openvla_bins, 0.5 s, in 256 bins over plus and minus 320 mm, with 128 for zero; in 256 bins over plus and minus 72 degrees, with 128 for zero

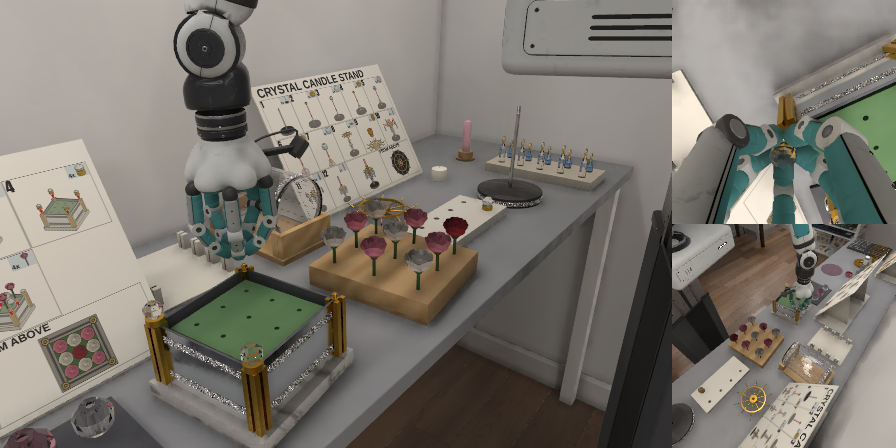R -129 28 672, 4 91 42, -42 39 -82, 14, tips 0 -14 145, 13 -5 145, 8 12 145, -9 12 145, -14 -5 145. Base. Camera 431, -3 -91 -41

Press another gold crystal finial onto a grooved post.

129 128 128 128 128 128 0 128 128 128 128 128 128 128 128 128 128 128 128 128 128 128 128 128 128
